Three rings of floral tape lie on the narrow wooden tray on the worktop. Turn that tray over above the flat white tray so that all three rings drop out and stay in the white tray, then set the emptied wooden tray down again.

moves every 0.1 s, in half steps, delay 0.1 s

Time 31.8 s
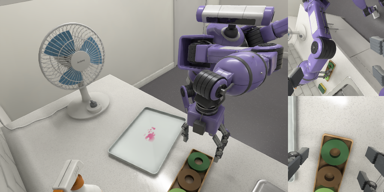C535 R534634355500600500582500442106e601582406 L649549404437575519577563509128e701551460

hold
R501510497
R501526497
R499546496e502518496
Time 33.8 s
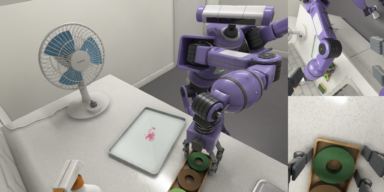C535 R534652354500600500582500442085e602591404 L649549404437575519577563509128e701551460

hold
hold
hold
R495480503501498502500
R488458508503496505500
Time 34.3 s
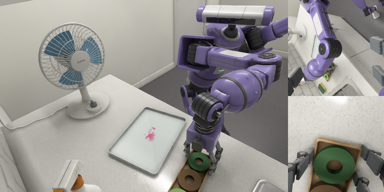C535 R534652354500600500582500442085e602591404 L649549404437575519577563509128e701551460

R472438519502488511500
R455430530505478514500
R444434538506472515500e493468505
R438446537508468516500e489470502
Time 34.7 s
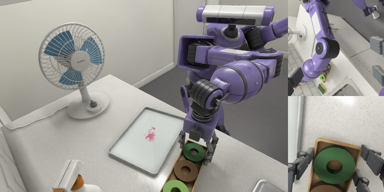C535 R528640358493600502587507451085e601586405 L649549403436575519577563509128e701551460

R435454537511468517500
R434462535511468517500
R435466532510466515500
R435466529512466514500
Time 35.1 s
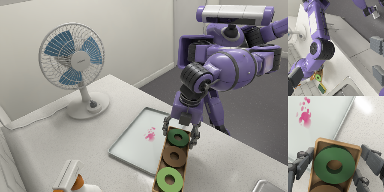C535 R514629366481598506595520475085e598581405 L649549403437575519577563509128e701551460

R437468528513468513500
R436470527513468513500
R436472524513468513500e478486496
R440472522515468511500e476482497
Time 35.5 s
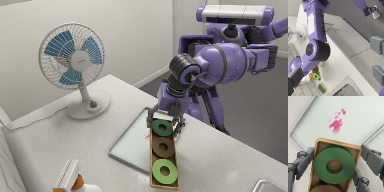C535 R500622373470595509595530503085e593579404 L649549404436575519577563509128e701551460

R442472518515468511500e478488496
R442470515515468511500e479486497
R446470513518470512500 L500502500
R450470512518470512500
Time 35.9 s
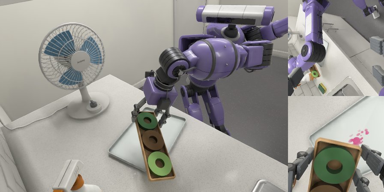C535 R486616377460591512588536530085e588575403 L649549404437575519577563509128e701551460

R453472510517470515500
R456470506517470515500
R462470504519472514500
R465470502520472515500
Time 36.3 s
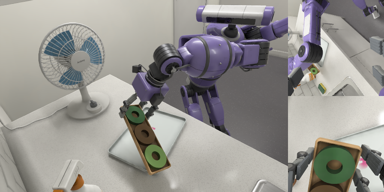C535 R476610379448584514575538555085e584574402 L649550403436575519577563509128e702551460

R468472500518472516500
R474474498518474516500
R479474497520474518500e511502502
R482474495520474518500e518502505
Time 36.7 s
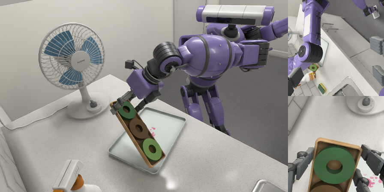C535 R468603379436575514557535575085e585575402 L649550403437575519577563509128e702551460

R488474493520474518500e522508504
R493476493519476521500e528512505
R497480492517476522500
R503480493517476522500
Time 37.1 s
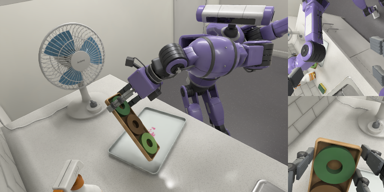C535 R465598378423563510535529589085e590576403 L649549404437575519577563509128e702551460

R509480492516476523500
R514484493517478525500
R517486493515478526500
R517488493514478527500
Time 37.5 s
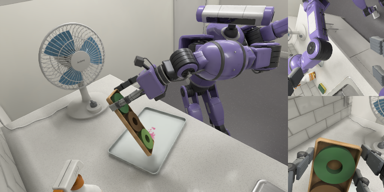C535 R467594376412547502513521597085e599580406 L649549404437575519577563509128e701551460

R518492495511478527500
R521494495509478528500
R522496497509478528500
R522498497507478529500
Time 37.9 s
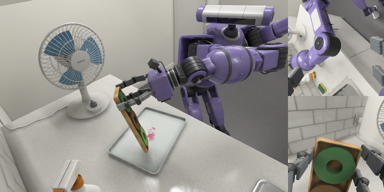C535 R471592375404527489492512599085e609583410 L649550403437575519577563509128e701551460

R523498499505478528500
R524500503503480529500
R525504505501480530500e510466522
R523506506499478530500e502480511
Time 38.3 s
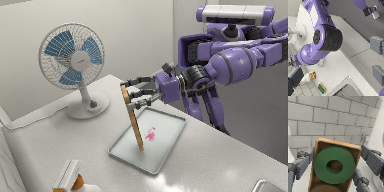C535 R476592375404506474474504597085e615577417 L649550404437575519577563509128e701551460

R523508506499478530500e497496499
R522510507496478529500e497520488
R521512510493478529500
R521514513491476530500
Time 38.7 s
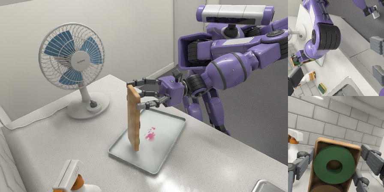C535 R482594377411483458458498591085e615577417 L649549404436575519577563509128e701551460

R518514516489476530500
R515518519488478528500
R511518517488480528500
R510518515487482523500e465590470
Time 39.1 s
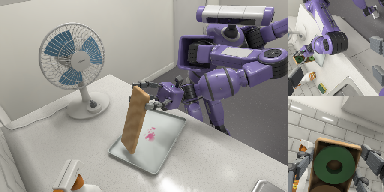C535 R486597380425462446443494582085e612594410 L649549404437575519577563509128e701551460

R509514513490486517500e473566482
R506508508493490512500e480546489
R502504506e484524494
hold
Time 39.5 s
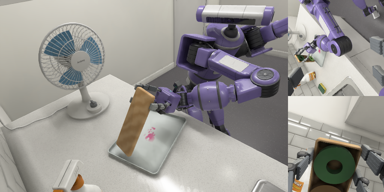C535 R488601383438448441435491576085e606609405 L649549404437575519577563509128e701551460

R500500500498500501500
hold
hold
hold
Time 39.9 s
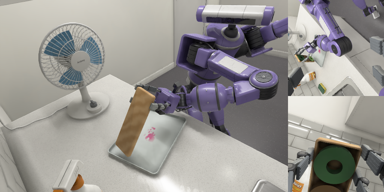C535 R488601383439447441435491575085e605610405 L649550403437575519577563509128e701551460

hold
hold
hold
hold
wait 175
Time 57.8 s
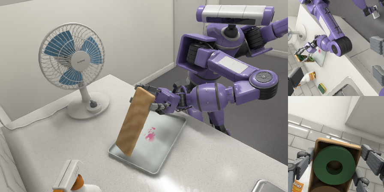C535 R488601383439447441435491576085e605610405 L649550404437575519577563509128e701551460

hold
hold
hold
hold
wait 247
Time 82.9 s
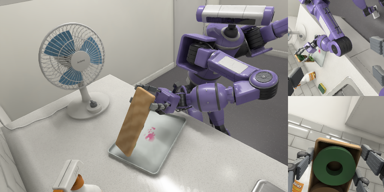C535 R488601383439447441435491576084e605610405 L649550404437575519577563509128e701551460

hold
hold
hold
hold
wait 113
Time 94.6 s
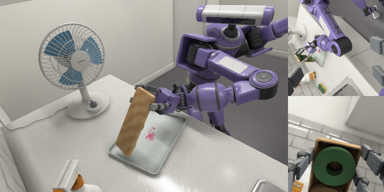C535 R488601383439447441435491576084e605610405 L649550404437575519577563509128e701551460

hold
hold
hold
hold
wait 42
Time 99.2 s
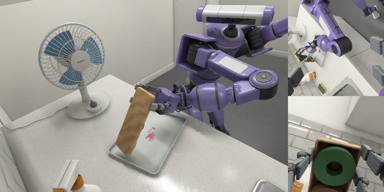C535 R488601383439447441435491576084e605610405 L649550404437575519577563509128e701551460

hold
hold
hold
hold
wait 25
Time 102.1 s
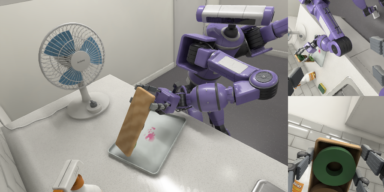C535 R488601383439447441435491576084e605610405 L649550404437575519577563509128e701551460

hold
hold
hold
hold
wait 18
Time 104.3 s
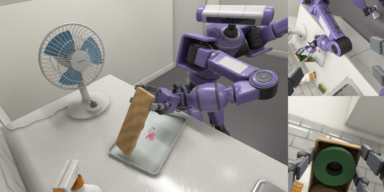C535 R488601383439447441435491576084e605610405 L649550404437575519577563509128e701551460

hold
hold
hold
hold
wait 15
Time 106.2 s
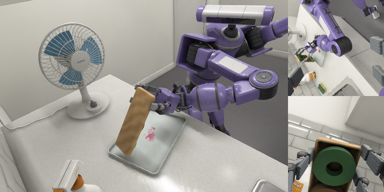C535 R488601383439447441435491576084e605610405 L649550404437575519577563509128e701551460

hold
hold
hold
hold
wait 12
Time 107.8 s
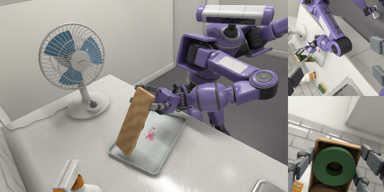C535 R488601383439447441435491576084e605610405 L649550404437575519577563509128e701551460

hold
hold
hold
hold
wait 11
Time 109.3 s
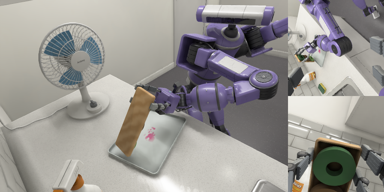C535 R488601383439447441435491576084e605610405 L649550404437575519577563509128e701551460

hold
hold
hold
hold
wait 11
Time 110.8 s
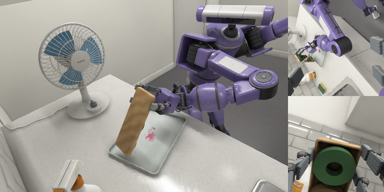C535 R488601383439447441435491576084e605610405 L649550404437575519577563509128e701551460

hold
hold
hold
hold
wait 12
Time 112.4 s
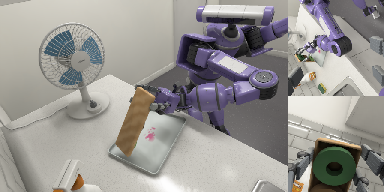C535 R488601383439447441435491576084e605610405 L649550404437575519577563509128e701551460

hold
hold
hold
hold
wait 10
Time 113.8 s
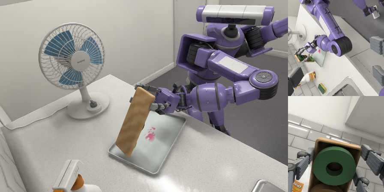C535 R488601383439447441435491576084e605610405 L649550404437575519577563509128e701551460

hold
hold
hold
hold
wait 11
